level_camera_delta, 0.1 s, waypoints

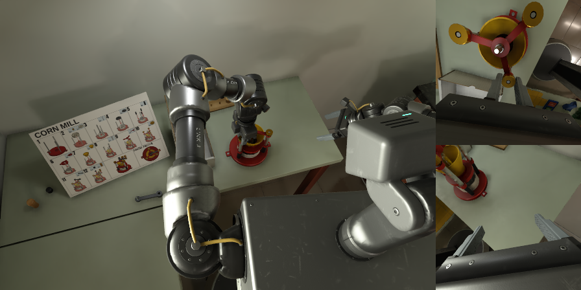R 457 992 658, -56 79 27, 44 0 90, 108. L 115 958 580, 0 100 0, 35 0 -94, 27. Base. Camera 1128, 2 87 50, 100 -2 0

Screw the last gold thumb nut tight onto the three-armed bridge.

R500500500500500500500 L500499500500539500489 B500500500
